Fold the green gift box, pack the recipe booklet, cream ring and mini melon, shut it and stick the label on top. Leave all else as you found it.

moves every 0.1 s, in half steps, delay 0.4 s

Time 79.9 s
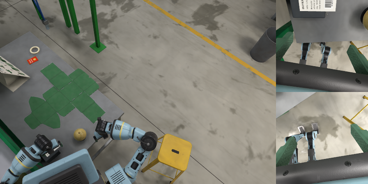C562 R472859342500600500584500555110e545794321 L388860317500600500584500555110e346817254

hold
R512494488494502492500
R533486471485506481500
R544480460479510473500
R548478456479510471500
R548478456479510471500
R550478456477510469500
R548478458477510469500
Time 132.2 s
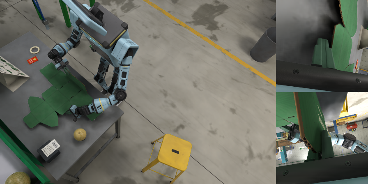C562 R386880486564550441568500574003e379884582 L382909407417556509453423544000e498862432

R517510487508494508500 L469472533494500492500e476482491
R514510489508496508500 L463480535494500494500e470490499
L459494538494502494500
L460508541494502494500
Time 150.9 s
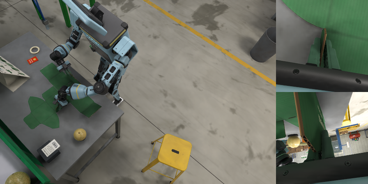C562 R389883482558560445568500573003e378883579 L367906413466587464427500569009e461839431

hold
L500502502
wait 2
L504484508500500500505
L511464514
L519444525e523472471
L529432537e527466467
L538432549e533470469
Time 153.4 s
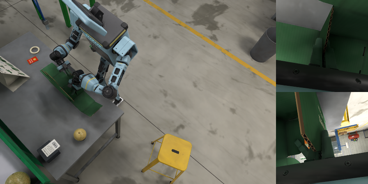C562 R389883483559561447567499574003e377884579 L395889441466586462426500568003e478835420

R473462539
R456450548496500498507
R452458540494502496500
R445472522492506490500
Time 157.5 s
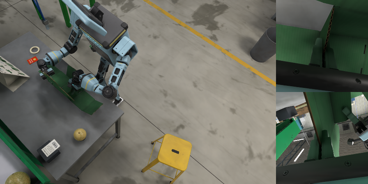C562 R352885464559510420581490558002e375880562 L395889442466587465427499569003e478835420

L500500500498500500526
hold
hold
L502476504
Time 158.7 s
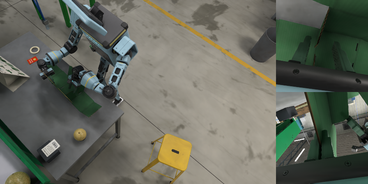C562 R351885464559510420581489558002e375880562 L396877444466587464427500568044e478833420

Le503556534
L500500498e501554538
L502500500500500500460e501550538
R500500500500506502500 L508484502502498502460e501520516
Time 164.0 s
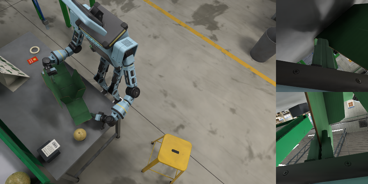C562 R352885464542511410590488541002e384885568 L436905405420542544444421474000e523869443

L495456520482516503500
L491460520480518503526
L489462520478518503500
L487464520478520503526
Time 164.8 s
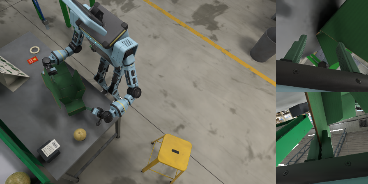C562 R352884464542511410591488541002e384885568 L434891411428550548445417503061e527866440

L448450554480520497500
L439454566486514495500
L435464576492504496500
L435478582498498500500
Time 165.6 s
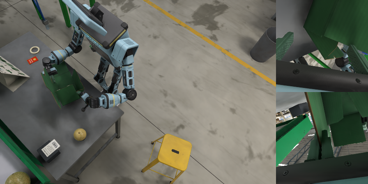C562 R352884464542511410591488541002e384885568 L417873430442566549449425542109e515863434

L473514531470490509500
L485514519468488503495
L491516514466486497500
L494514512466484497494
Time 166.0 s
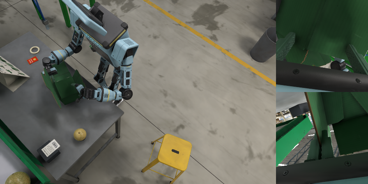C562 R352885464542511410591489541002e384885568 L403873446435562544457422546103e508869439

L496514508466484495500
L498516508464486495494
L498516506464488495500
L498514504464490495492
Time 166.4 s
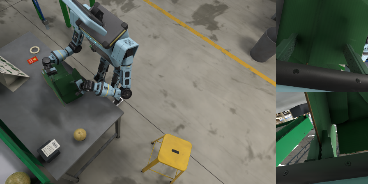C562 R352885465542512410591489541002e384885568 L399876451430568522455434560092e507871441

L500516502464492493500
L500514502466494495500
L502512502480496495500
L502508500494498498500
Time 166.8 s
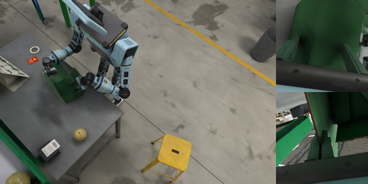C562 R352885465542512410591489540002e384885568 L399878452431572495446453570081e504873444

hold
hold
L506508504490494506500
L512508510477488513507
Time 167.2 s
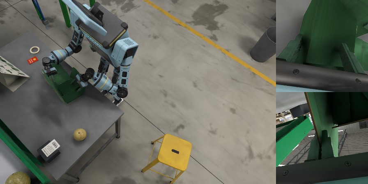C562 R352885465542512410591489541002e384885568 L399880453434571475441472575073e501875446

L515508515473486517500
L516506513473486519513
L516506513473484519500
L514504511477484519505
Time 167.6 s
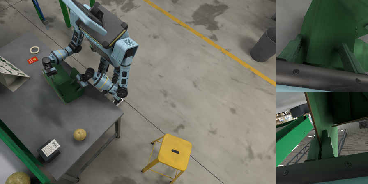C562 R352885465542513410591489541002e384885568 L399880453433569472440473575073e502876447

L510502508487488518500
L506502502495492514500
L502502498502494510500
L500502498506494510509
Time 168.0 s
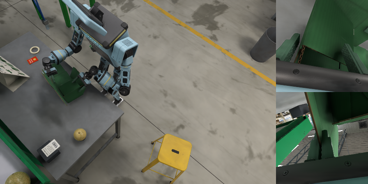C562 R352885465542513410590488541002e384885568 L402881455429554455436478574086e508881456

L496502498509492514500
L494504496513490521500
L490502488521488523500
R500500500500500502500 L487490479525486523500e494504512
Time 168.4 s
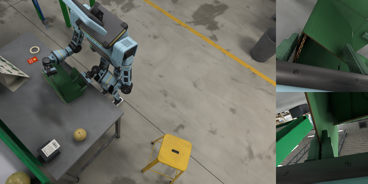C562 R352885464542513410590488541002e384885568 L404881457428541445432475569091e512883461

R504500502498500504500 L485486477529486519500e484504507
R506500504494500508500 L485488475529486515500e478504505
R510500504494500508500 L479494475522490505500
R512500504494500510500 L473500477512498492500
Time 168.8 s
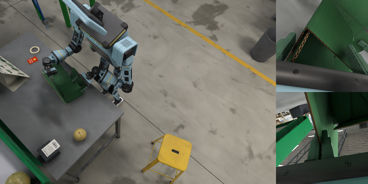C562 R352885465542513410591488541002e384885568 L403881456426537444432459561100e513884465

R512500504494498508500 L469506483503506480500
R514502505494498508500 L466510489497512472500
R514500505494498508500 L468516493493516470500
R516500505494498506500 L472516495493518470500
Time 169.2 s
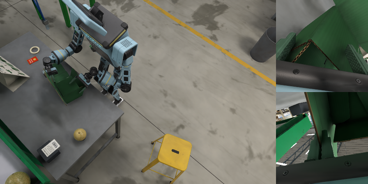C562 R353885465541512409591494540002e385886569 L399879450428541444432442544101e509885466

R514500501496496506500 L480512499497512480500
hold
hold
hold
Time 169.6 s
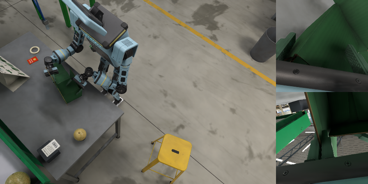C562 R354885467539510408592502539002e387887571 L394881447433554448425456550101e499883460

L496508504494510488497
L496514506489518478493e487484473
L496516506487520475500e483482471
L498516506489518476495e483484477
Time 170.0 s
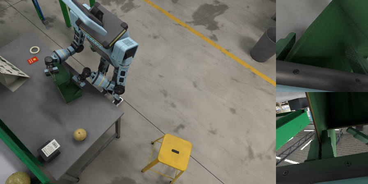C562 R354885467539509408592504539002e388887571 L392882447436559451424463554101e495881458

L502516506491518478500
L504514504491518478490
L508518502489520476500
L510518500487520475490
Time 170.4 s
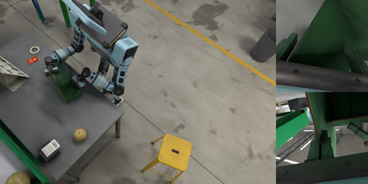C562 R355885467539509408592505540002e388887571 L392884447438562453426473562095e494879453

L510516500491516482500
L506514498494510488490
L510514490498504490500
L512514488498502492478
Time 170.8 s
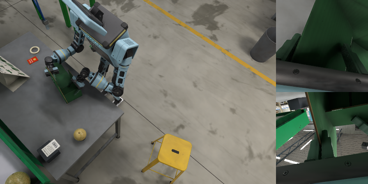C562 R355885467539508408592505540002e388887571 L393886448442569457432488573083e493876449

L517512483
L515512483496502498490
L513510478496500498490
L515510479496500500490
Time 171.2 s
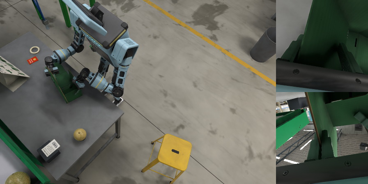C562 R355884467539508408592505540002e388887571 L395888448446574460439498579067e493874447

L511510482496500500490
L509510486496500500490
L506510490494500500490
L504510490494500500490
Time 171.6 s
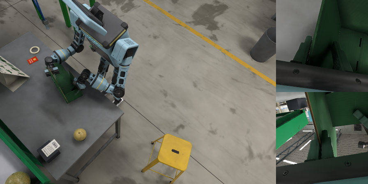C562 R356885467541509409591505541002e388887571 L398888445448576461439499579038e495874445

L502510494494500498490
L502510494494500498490
R498500500 L500510498494500500490
L500510498494498500491
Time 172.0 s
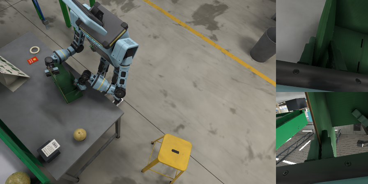C562 R356885467541509409591505542002e388887571 L399888443447576462439498579025e497873444

L500510500494498500492
L498510500494498500493
L498510500496498498493
L498510500496498498494
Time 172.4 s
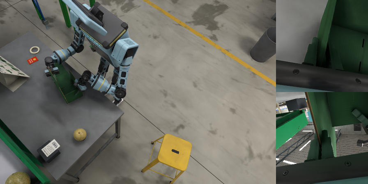C562 R356885467541509409591505541002e388887571 L400888443447576462439498580016e498873444

L498508500494498500494
L498508500494498500494
L498508500496498500495
hold
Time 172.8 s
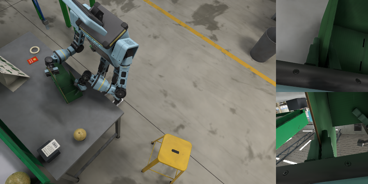C562 R355885467540509409591505541002e388887571 L400888443447576462440498580012e498873444

hold
hold
hold
hold
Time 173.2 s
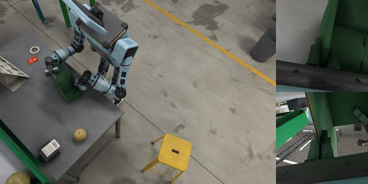C562 R355885467540509409591505541002e388887571 L400888443447576462440499580010e498873444

hold
hold
hold
L496508500492496496507
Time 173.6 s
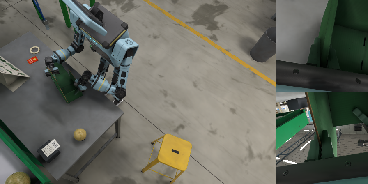C562 R355885467540509409591505541002e388887571 L400888443447576462440499580009e498873444

L496508500488496492500
L498512500497496480500
L500518500509494470500e450490496
L502522500517494463507
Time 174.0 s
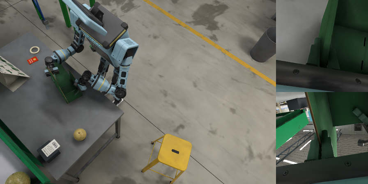C562 R355885467540509409591505541002e388887571 L400888443447576462440499580009e498873444

L504522498520492461500
L502520500519494463507
L504520502522496461500
L504522502522496461507
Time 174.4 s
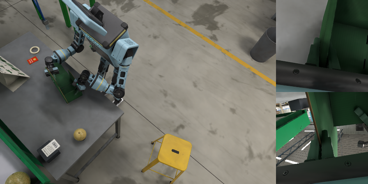C562 R354885467538509408592504539002e388887571 L399889443454581464441502581010e494872443

L504520504522496461500e446474496
L504520504521496463500e451462482
L504518504519496465500e455456476
L504514504511498474500e469470485
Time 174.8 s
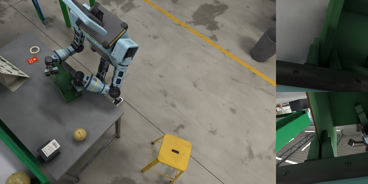C562 R354885467538510408592504539002e388887571 L400893443475594477440503580013e484870443

hold
L500506502
L500506502498498494500
hold
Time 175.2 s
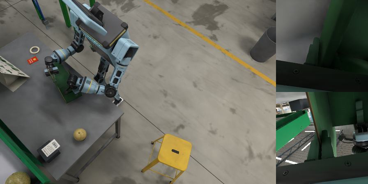C562 R354885467538510408592504539002e388887571 L401895444498600494439504579013e476863440

hold
L498520500e494494496
L498530500e498488490
L500532500e498494494
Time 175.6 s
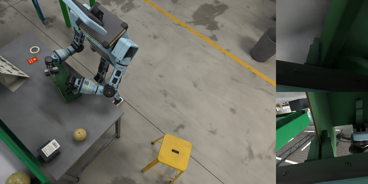C562 R354885468539509408592504539002e388887571 L402896444501600496439504579012e475862439

hold
hold
hold
hold
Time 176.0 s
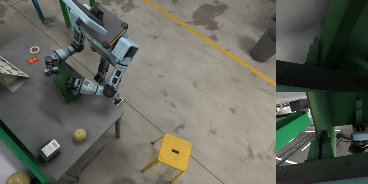C562 R354885468538510408592504539002e388887571 L401896444501600496439504579013e475860438

L502532502
L502536502494500496500e498498500
L502538500492500494500e498494496
L502538500e494496498
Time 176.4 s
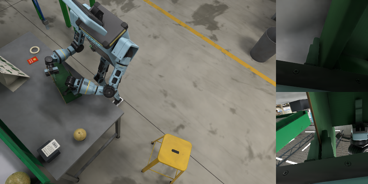C562 R354885468538510408592503539002e388887571 L401897444502600497439504579013e475860437

L502538500490500492500e494502504
L504538498490498492500e492504508
L504538500490498492507
hold
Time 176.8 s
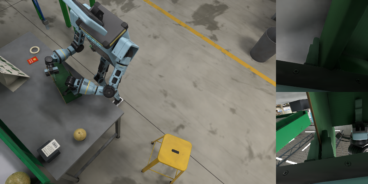C562 R354885468538510408592503539002e388887572 L401897444502600497439504579013e475858436

hold
hold
hold
L502528500496498496490
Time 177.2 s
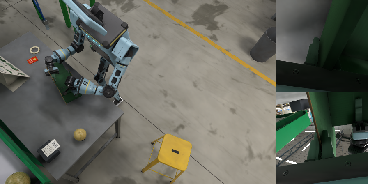C562 R354885468538510408592503539002e388887572 L401897444503600495440505579014e475857435

L500518502500498500500e504496494
L500508504504498502500e506490488
L498502504506500504494e506490490
L498500504504500502494e502494496
L498500502500500500495
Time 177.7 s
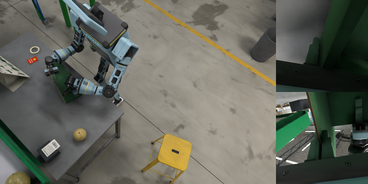C562 R354885468538510408592503539002e388887571 L401897444503600496439505579013e475857435

hold
L496502502
hold
hold
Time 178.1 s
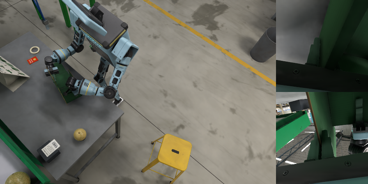C562 R354885467539511408592504539002e388887571 L402897444499600500439500579010e477856432

L494512498496504494506
L492520494492510490500
L494522494490508490500
L496522496
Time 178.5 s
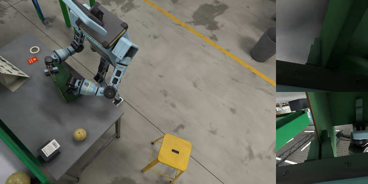C562 R354884467539510408592504539002e388887571 L402897444498600499440500580010e477855432

hold
hold
L496530498
L496538498490500494500
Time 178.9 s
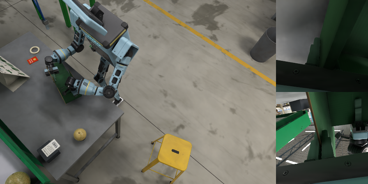C562 R354885468538510408592504539002e388887572 L401897443501600498444502583010e476854432

L498540496488498494500
L498542496486498491500
L500542496486498489500
L500544496486498489500
hold
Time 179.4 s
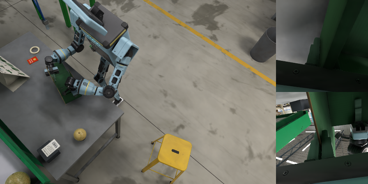C562 R354885468538510408592503538002e388887572 L401897443501600498444502583010e475854432

L500544496486496489500
hold
L500542496486496491506
hold
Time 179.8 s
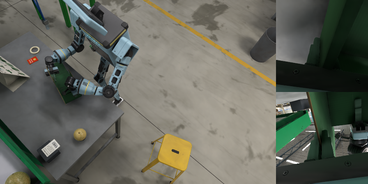C562 R354886468538510408592503538002e388887572 L401897443501600497445503583011e475854433

hold
hold
hold
L498534498492496494490
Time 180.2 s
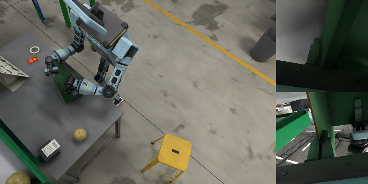C562 R354886468538510408592503538002e388887572 L401897443502600496445504583011e475854433

L498524500498496498500
L496514500500498500500
L496506502504500502500
L496504502502500502500
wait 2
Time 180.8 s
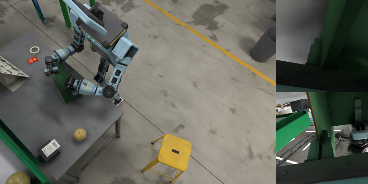C562 R354885468538510408592503538002e388887572 L401897443501600497444503583011e475855432

hold
R508500496498494500507 L496506502500500496507
R504500498 L498508500498500494500
L500510498494500494500
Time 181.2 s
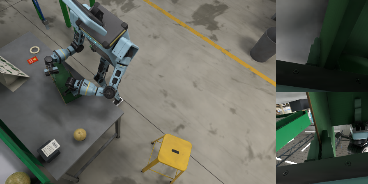C562 R354885468538511408592504539002e388887571 L401897443499600499444500583009e476855432

L502512496
L502512496494498494500
hold
hold
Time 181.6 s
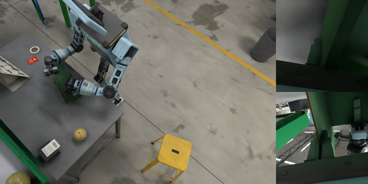C562 R354885468539510409592504540003e387887571 L400897443499600499444500583010e476855432

L504522494492498494500
L504530494490498492500
L504536492
L506540492
L508542490488496492500
L508542490486496491500
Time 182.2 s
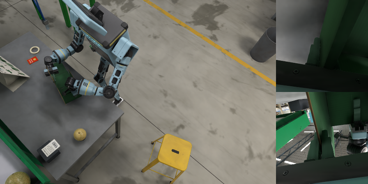C562 R354885468540510409591504540003e387886571 L400897443500600499445501583010e476854432

L508544490484496491500
L508544490484496491507
hold
L508544490486496491500
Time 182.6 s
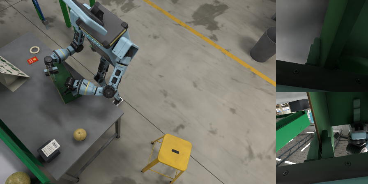C562 R354885468539510409592504540003e387886571 L400897443501600499445501584010e475854433

hold
hold
L508544490488496492508
L508546490
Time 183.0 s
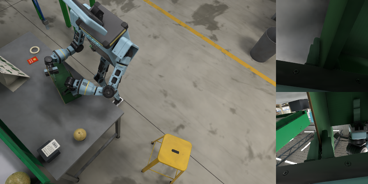C562 R354885468539510409592504540003e387887571 L400897443501600497445503584011e475854433

L508546492488496492508
hold
hold
hold
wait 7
